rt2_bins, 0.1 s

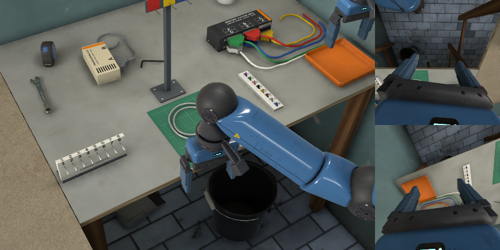R 639 2 238, 0 0 -100, 0 100 0, 94. L 376 515 187, 0 0 -100, 0 100 0, 94. Base. Camera -167 802 1013, 62 -27 -73, -37 -93 2

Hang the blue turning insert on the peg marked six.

0 128 128 123 128 128 128 0 128 127 123 128 128 128 0 128 128 128
